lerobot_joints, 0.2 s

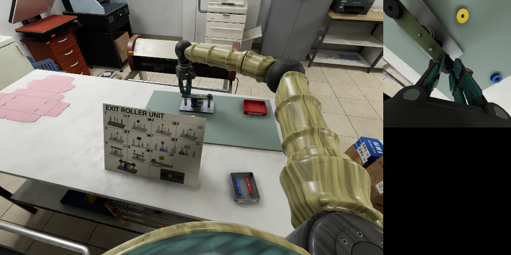R joints 89 40 84 66 92 84 -154, 935 -358 125, 0 0 -100, 0 100 0, 22. Torso joints 813. Base. Head -24 46. Camera 124 -34 723, 64 -28 -72, -41 -91 0
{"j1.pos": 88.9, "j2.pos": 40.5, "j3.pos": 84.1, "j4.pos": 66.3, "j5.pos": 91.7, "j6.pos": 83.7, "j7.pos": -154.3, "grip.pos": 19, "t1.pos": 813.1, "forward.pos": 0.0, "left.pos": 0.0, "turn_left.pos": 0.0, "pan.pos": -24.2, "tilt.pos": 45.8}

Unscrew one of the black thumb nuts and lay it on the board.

{"j1.pos": 89.8, "j2.pos": 40.6, "j3.pos": 84.2, "j4.pos": 66.7, "j5.pos": 92.1, "j6.pos": 84.6, "j7.pos": -152.6, "grip.pos": 0, "t1.pos": 813.1, "forward.pos": 0.1, "left.pos": 0.0, "turn_left.pos": 0.0, "pan.pos": -24.1, "tilt.pos": 45.7}
